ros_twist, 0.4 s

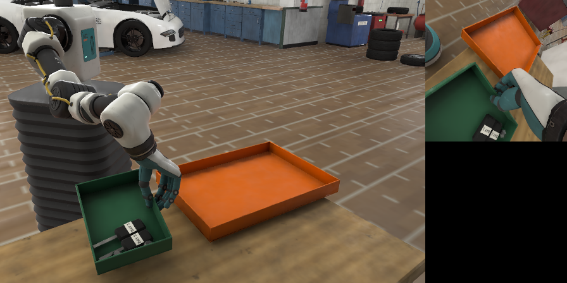R 518 -547 80, -10 -23 -97, 57 78 -25, 0, tips 16 39 124, 19 55 125, 4 51 124, -12 45 120, -28 51 110. Camera 789 -1182 539, -19 89 -41, 98 22 2

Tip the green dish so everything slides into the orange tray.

twist: {linear: {x: 0.004, y: 0.080, z: 0.088}, angular: {x: 0.27, y: 0.22, z: -0.41}}
gripper: {position: 0.000}
thumb: {thumb_x: 0.000, thumb_y: 0.000, thumb_z: 0.000}
index: {index_x: 0.000, index_y: 0.000, index_z: 0.000}
middle: {middle_x: 0.000, middle_y: 0.000, middle_z: 0.000}
ring: {ring_x: 0.000, ring_y: 0.004, ring_z: 0.003}
little: {little_x: 0.000, little_y: 0.000, little_z: 0.000}
